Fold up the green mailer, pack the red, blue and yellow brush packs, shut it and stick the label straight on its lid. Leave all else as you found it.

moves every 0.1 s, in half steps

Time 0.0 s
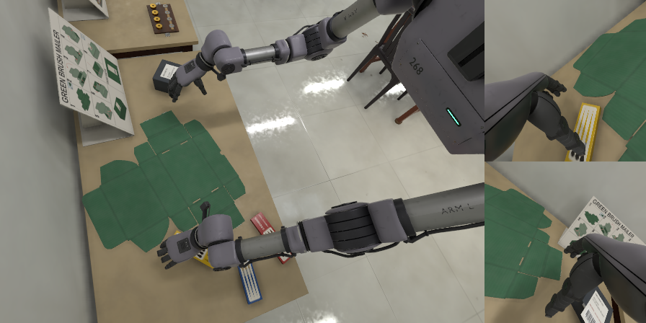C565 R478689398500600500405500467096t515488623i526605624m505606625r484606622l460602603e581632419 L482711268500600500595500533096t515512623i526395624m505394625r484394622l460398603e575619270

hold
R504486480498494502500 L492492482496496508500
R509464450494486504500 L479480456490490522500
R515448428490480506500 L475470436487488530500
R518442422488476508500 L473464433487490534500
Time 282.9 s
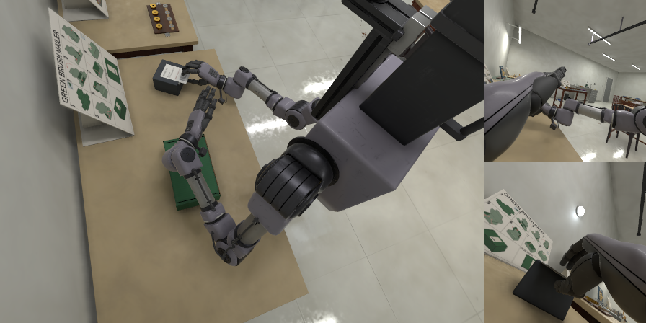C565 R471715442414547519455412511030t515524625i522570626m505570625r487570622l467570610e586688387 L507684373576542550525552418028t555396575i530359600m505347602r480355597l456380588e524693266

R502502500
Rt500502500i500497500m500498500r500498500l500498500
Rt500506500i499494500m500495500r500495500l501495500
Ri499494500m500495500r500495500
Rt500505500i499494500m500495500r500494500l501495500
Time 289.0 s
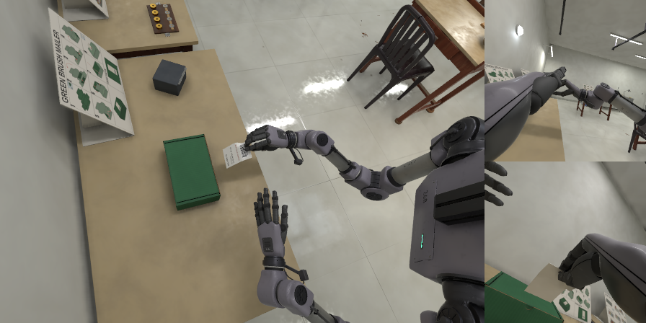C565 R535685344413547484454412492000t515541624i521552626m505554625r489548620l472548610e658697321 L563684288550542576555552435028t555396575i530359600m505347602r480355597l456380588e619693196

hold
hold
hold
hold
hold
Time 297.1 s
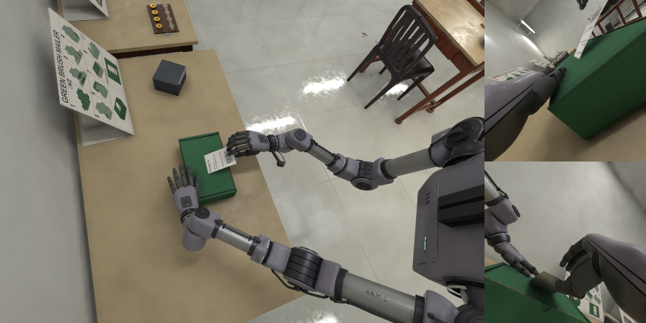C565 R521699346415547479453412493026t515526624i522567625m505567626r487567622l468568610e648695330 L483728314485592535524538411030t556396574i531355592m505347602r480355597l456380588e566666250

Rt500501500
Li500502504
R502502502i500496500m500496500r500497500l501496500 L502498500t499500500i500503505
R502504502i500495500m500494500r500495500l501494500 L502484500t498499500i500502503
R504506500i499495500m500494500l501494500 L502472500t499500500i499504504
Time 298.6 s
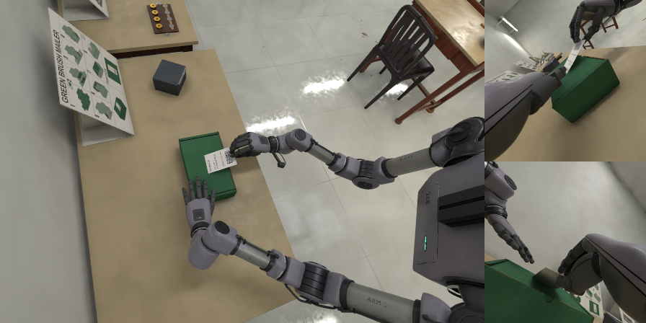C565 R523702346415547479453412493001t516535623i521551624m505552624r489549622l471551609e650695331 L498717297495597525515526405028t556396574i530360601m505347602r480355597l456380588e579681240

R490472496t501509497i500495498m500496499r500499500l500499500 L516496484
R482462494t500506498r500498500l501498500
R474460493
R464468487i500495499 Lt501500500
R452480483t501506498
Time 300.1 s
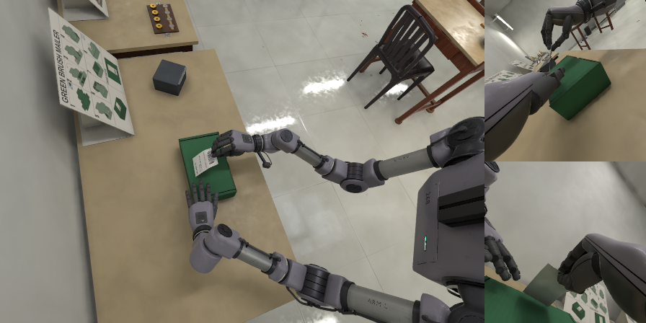C565 R505692340415547478453412493000t515537623i521549625m505549625r489547622l472549609e633690326 L500717295497597523514524404027t554396574i530360601m505347602r480355597l456380588e579682239

R492514506508488502500t501509497
R498520508506492502500
R508526508
R518530504
R522530506
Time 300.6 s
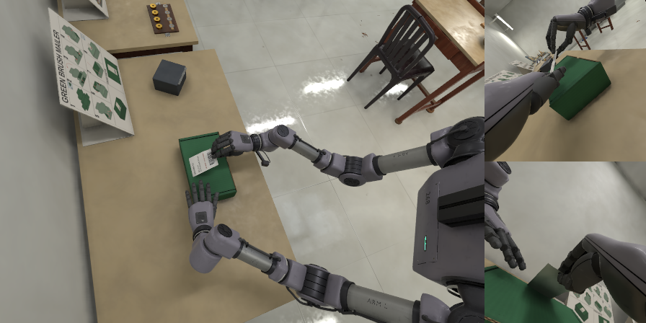C565 R506697342415547475455412487000t515537623i521549625m505549625r489547622l472549609e633690332 L500717295497597523514524404027t555396574i530360601m505347602r480355597l456380588e579682239

R520532508 L500500500
R518534508 L498500504
R514532504 L496504522
R512530504500498500500 L493506544
R508528504 L491508558
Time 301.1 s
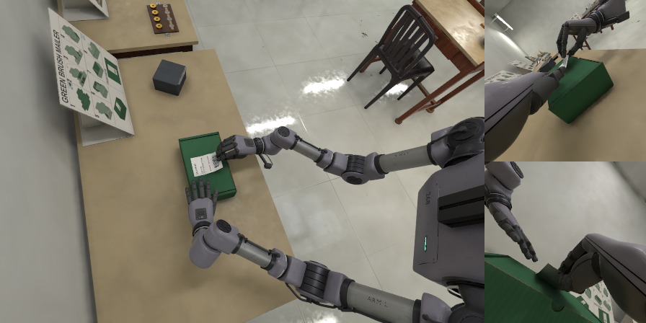C565 R511706343415547475455412487000t515537623i521549625m505549625r489547622l472549609e637691334 L499718300497597523513524404027t555396574i530360601m505347602r480355597l456380588e578680243

R506522504 L491508558502500500500
R504514502 L493510550
Rm500496498r500497499 L493514542
L495520536
L495522528
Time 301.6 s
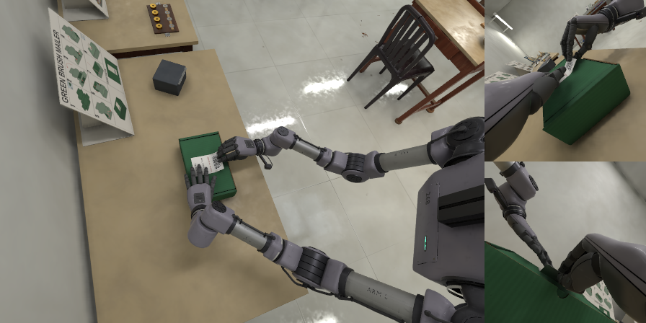C565 R512709343415547475455412487000t516537623i521548624m505549625r489548622l472549609e637691336 L498721312497597524514524404027t555396574i530360601m505347602r480355597l456380588e575674251

L498516514
hold
L500500500i500497496
L500500500i500497495
L500502500i500497495
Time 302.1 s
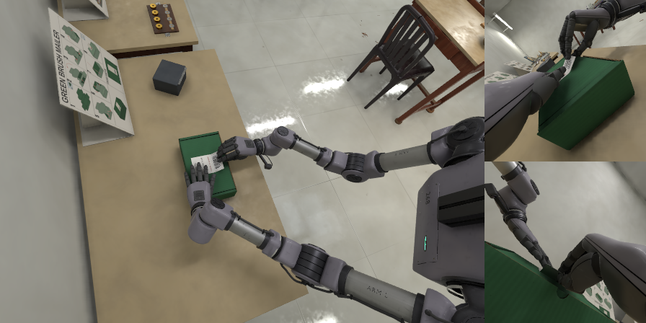C565 R512709343415547475455412487000t516537623i521548624m505548625r489548622l472549609e637691336 L497723314497597524514525404028t555396574i530359600m505347602r480355597l456380588e574673252

L500510500i500500499
L500518500l500501501
L500518498i500498496l500498497
L502514498i500498496
Li500502501
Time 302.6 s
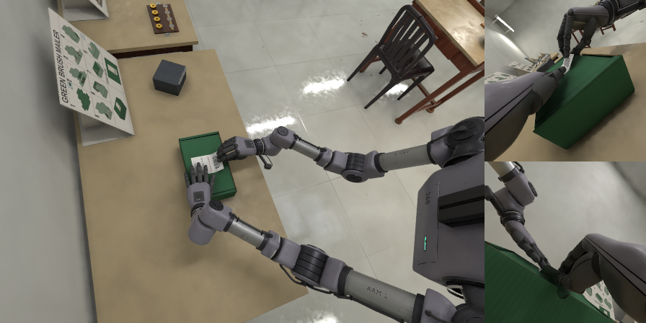C565 R512709343415547475455412487000t515537623i521548624m505548625r489548622l472549609e637691336 L497725314496596526513526404030t555396574i530357597m505345600r480355597l456380589e574673252

Li500499498
Li500499497m500502503
L502510498i500499497m500503503
Li500500497m500503504
Li500500497
Lm500504505r500501501
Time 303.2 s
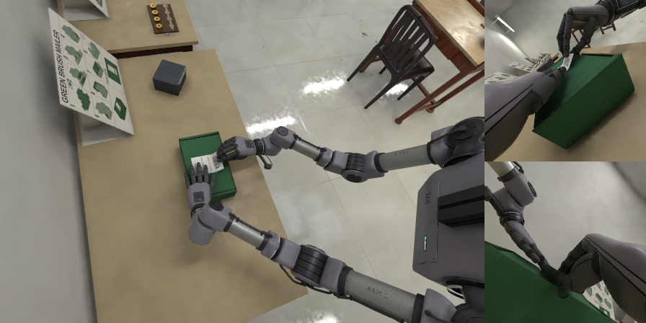C565 R512709343416547475455412487000t515537623i521548624m505548625r489548622l472549609e637691336 L497725314496596526513527404031t555396574i530356595m505344599r480354596l456380588e574673252

Li500498495m500505506
Rt501507498i500496499m500497499r500498499 Li500499500m500506506r500502502
R500498500t500503500i500499500m500499500r500499500 L502508500i500498500r500503503
R498496500t500499500i500501500m500501500r500501500 L502510500i500502505
R498494498l500501500
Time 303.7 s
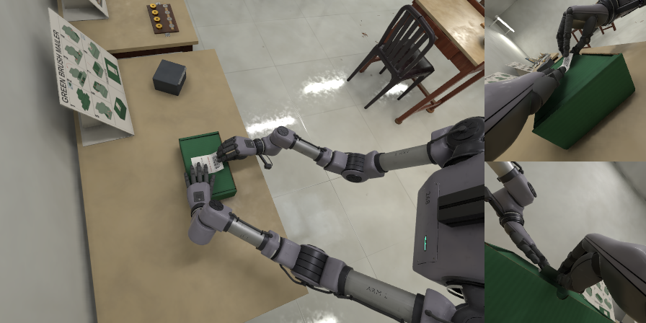C565 R511708343416547475455412487000t516536624i521549625m505549626r489548623l472549609e637691336 L497725315496596526513527405031t555396574i531354594m505345599r480354596l456380588e574673252

R496494498i500501500m500501500r500501500l500502500 L504510498
R498494500t500499500i500502500m500502500r500502500 Lm500505507r500503503
R498494500t500497500i500503500m500504500r500503500l499504500 L504512496i500502502m500506507r500503504
R498494500t500492500i501509500m500509500r499507500l498508500 Li500502503m500507508
R498494500t500487500i501515501m500512500r499511500l498511500 Lm500506507
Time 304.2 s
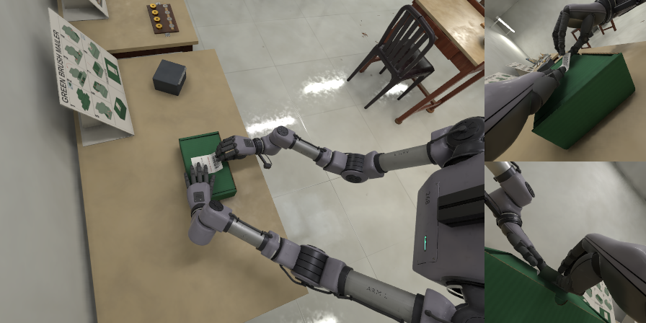C565 R510707343416547475455412487007t516532624i521553625m505554625r489552622l471554609e636691335 L497726315496596527513527405031t555396574i530356595m505345600r480354597l456380588e574673252

R500496500t499487500i501512501m500512500r499514500l497513500 Li500502503m500508509
Rt499489500m500507500 L504512498i500503503r500504504
Rt498493501 Ll500501501
Ri500501500 Ll500498497
Rt498499501r500500499 Lm500508509
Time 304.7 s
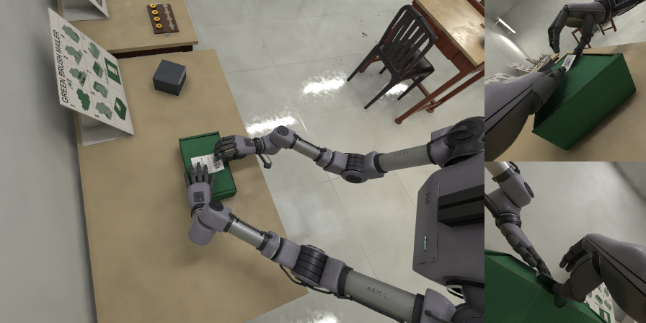C565 R510706343416547475455412487033t516518624i522565626m505565625r488566622l468567609e637691335 L497725315495596527513528405030t555396574i530357597m505345601r480355597l457381590e574673252

R502496500t498501500
R504494500t498503500
R506492502t499504500 Lm500509509
R510492504t499504500
R502502500t499505500
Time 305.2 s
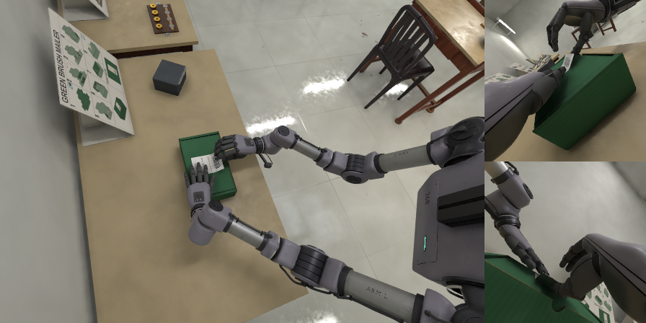C565 R511705343415547475455412487032t515519625i522565626m505565625r488566621l468567609e637691335 L497725315495596528512528405029t555396574i530357597m505346601r480356598l456380588e574673252

Lm500509509
Rt500504499 Lr500503504
Lm500509509
R502500500 Lr500503503
Lr500502503
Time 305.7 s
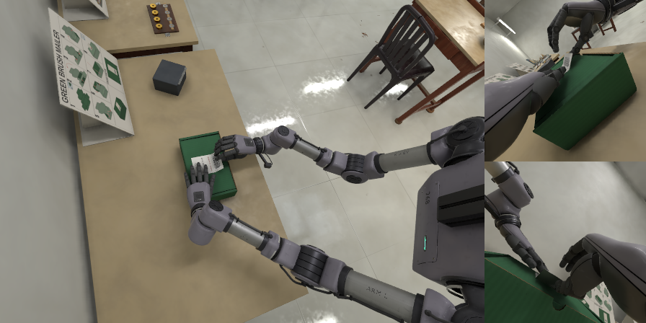C565 R510705343415547475455412487026t514524624i522565626m505565625r488566621l468567609e637691335 L497725315495596528513528405029t555396574i530357597m505346601r480356598l456380588e574673252

Rt500501500 Lm500509509
Rt501500500 L504516496r500502502
L504520496m500510510
Rt500499500 L504522494
L504524494
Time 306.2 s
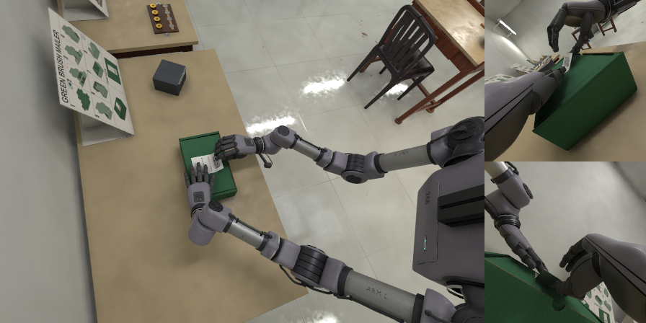C565 R511705343415547475455412487027t515524624i522565626m505565625r488566621l468567609e637691335 L497726315495596529512529405029t555396574i530357597m505346601r480356598l456380588e574673251

L506524494i500502503
L506524494r500502501
Lm500510511r500502501
L506524494488498494500i500501501r500502501
Rt501500500 Lm500511511r500502500
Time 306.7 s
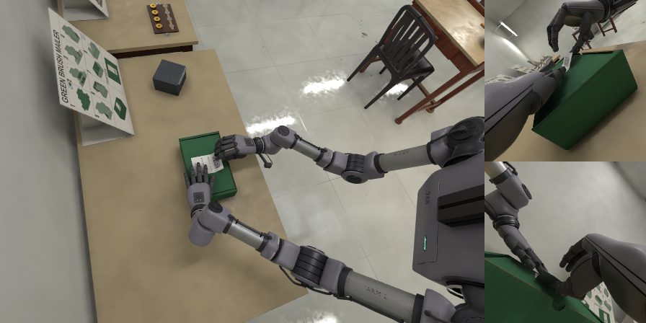C565 R511705343415547475455412487027t515523624i522565626m505565625r488566621l468567609e637691335 L496726315494595530512530405030t555396574i530356596m505345601r480355598l456380588e574673251

Lr500501500
Li500502503r500501499
R504500500 L506522496i499503504m500513513r500502501
R510500500t501501500 L506522496i500503503m500514514r500503501l500501501
R514502502 L506524496i499503504l500498497
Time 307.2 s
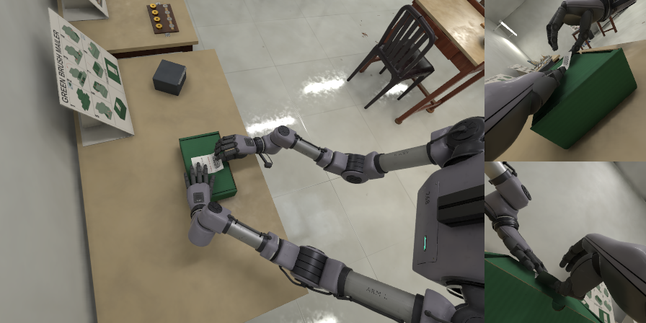C565 R511705343415547475455412487027t515523624i522565626m505565625r488566621l468567609e637691335 L496727315495595530512530405031t555396574i531355595m505344599r480355595l456380589e574673251

R514504504t500501500 Lm500515515r500503503
R514502504t499502500 L506524494i499504505
R514500504t499502500 L506526496r500503504
R514502504t500503500 Li499505505m500516516r500503505
R512504504t500503500
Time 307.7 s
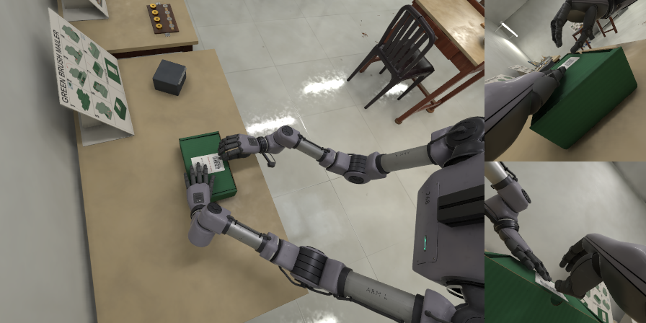C565 R514705344415547475455412487025t515526624i522565626m505565625r488566621l468567609e641692335 L496727315494595530512531406031t555396574i531354594m505344599r480355595l456380588e573673251

R512502504 Li499506506m500517517
R514500502 Li499507507m500518517r501504505
R514500502 L508526494m500518518
R514502504 L508528494m500519518r501504505
R512502504 Li499507507m500519518r501504506
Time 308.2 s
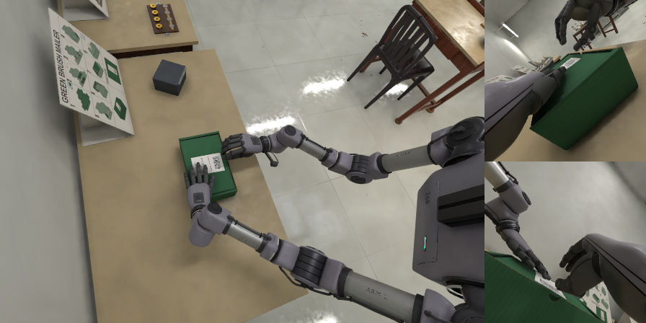C565 R517706345415547475455412487023t515528624i522565626m505565625r488566621l468567609e643693335 L496727315494595531512532406030t555396574i530356595m505345600r480355596l456380588e574673251

R510502502
Li499509509m500520518
Li499508509m500520518r501503504
Lm500520518
Li499507508r501504504
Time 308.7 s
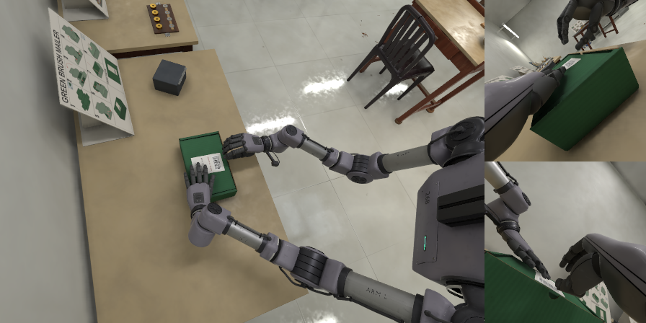C565 R518706346415547475455412487023t515528624i522565626m505565625r488566621l468567609e644693336 L496727315494595532512532406029t555396574i530357596m505346601r480355597l456380588e574673251

Lm500520518
R504502498 Li499507507r501503503
R506502498 Li499506507r501504504
L508528492m500520518
hold
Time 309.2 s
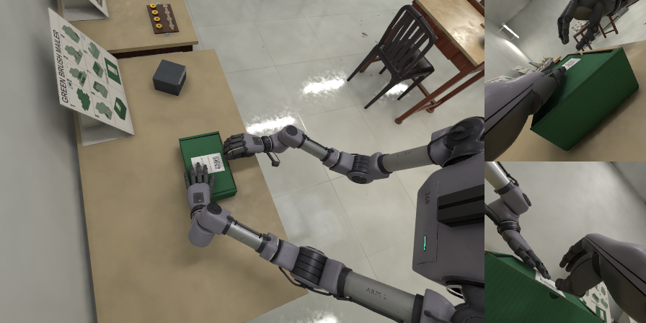C565 R518706345415547475455412487023t515528624i522565626m505565625r488566621l468567609e645693336 L496726315494595532512532406029t555396574i530357597m505346601r480355597l456380588e574673251

hold
R492498512504496488500i500499500l500499500
R483494528510492476500t500504500i500495500m500496500r500497500l501496500 Lm500520518l500501501
R475488536513490470500i499494500m500495500r500496500l501495500 Lm500521518l500498497
R477490536513492468500t500504500i499494500m500495500r500496500l501495500 Li499506506
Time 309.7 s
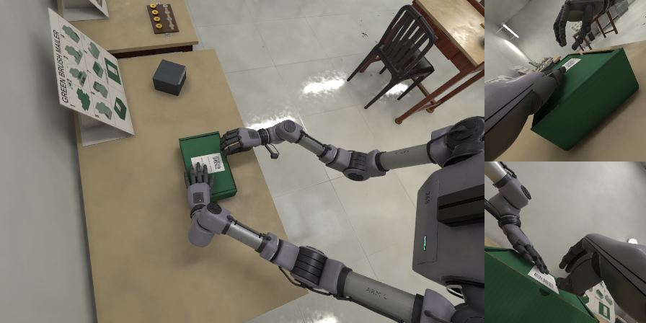C565 R515705350424559474444419480016t515531624i522561626m505562625r488563621l469563609e639691338 L496726315494595531512532406029t555396574i530357597m505346602r480356598l457381590e573673251

R477492536513492468500t500504500i499494500m500495500r500496500l501495500
R475494534513492470500t500504500i499494500m500495500r500496500l501495500
R463500531513490470500t500504500i499493500m500495500r500496500l501495500
R448510523513490470500t500504500m500495500r500496500l501495500
R440514519513490468500t500504500i500496499m500495500r500496500l501495500
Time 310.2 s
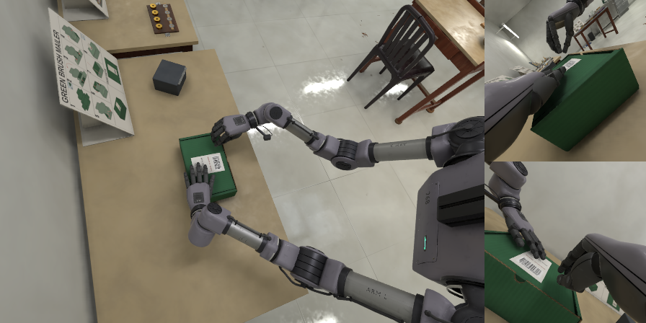C565 R506705359446580476427441466002t515537624i521552626m505554625r488557621l470555609e621681345 L496726316494595531512532406029t555396574i530357597m505347602r480356598l456380589e574673251

R444518517511492472500t500504500m500496500r500496500 Lr501503503
R462524511508494480500t500505500r500496500
R480530500506498490500t500502500r500496500 Lr500502503
R496524496t501510497i500494498m500497499 Lr501502503
Rt501513495i499492497m500496498r500499500 Li499505505
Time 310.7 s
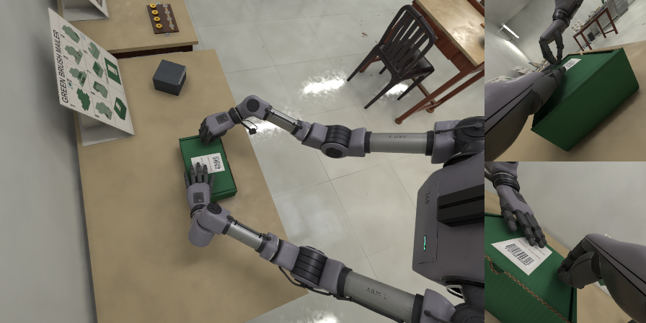C565 R497711362460589479421455459000t515541624i521552626m505550625r489551621l471552609e606667348 L496726316494595532512532406029t555396574i530357597m505347602r480356598l456380588e573673251

Rt503522490i499486494m500494497 Lr500502502
Rt502515494i499490496m500496498
Rt501505498i500495498m500498499
Rt501500500i500498499m500500499
R502508500
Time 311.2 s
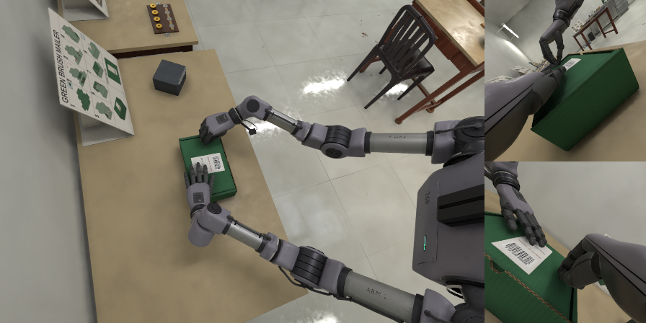C565 R497711362459589480421455459000t515542624i521552626m505550625r489551621l471552609e606667348 L496726316494595531512532406029t555396574i530357597m505347602r480355598l456380588e574673251

R504518500t500501499m500499500
R504524498t500506497i499494498m500497499
Rt501518491i499486494m500493497
Rt503527484i498479490m500490494
Rt504527485 Li499505506r500502502
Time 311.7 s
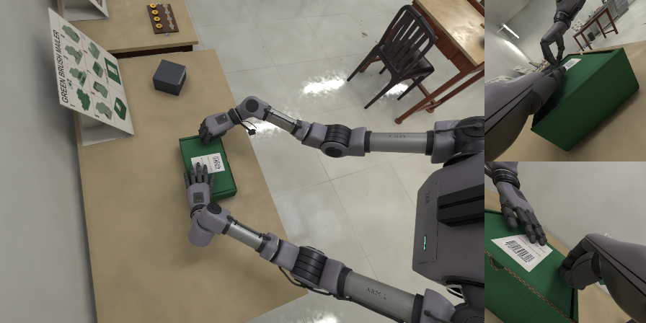C565 R497712362459589480421454459000t514547621i521552626m505549624r489551621l471552609e606666348 L496726316494595532512532406029t555396574i530357597m505347602r480355598l456380588e574673250

R506518496m500491496
Ri498480490 Li499505506
Ri498479490
Rt505526486 Li499504505
hold
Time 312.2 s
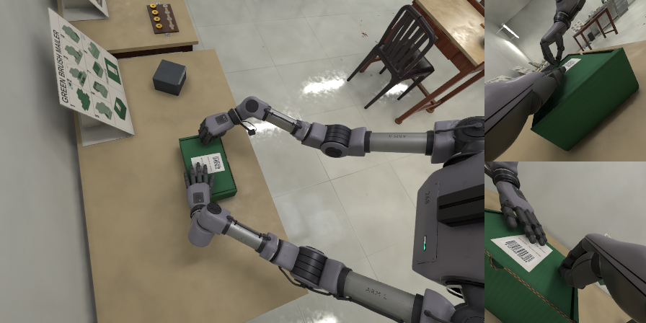C565 R497712362459589480421454459000t515548621i521553626m505549624r489551621l471552609e606666348 L496726315494595532512532406029t555396574i530356597m505346602r480355598l456380588e573673250

Rt505526485 L510526492i499506506
L510522492i499508508
R508520496 L516520494i499507507r500502502
L528518497i499504504
L540520501m500519516
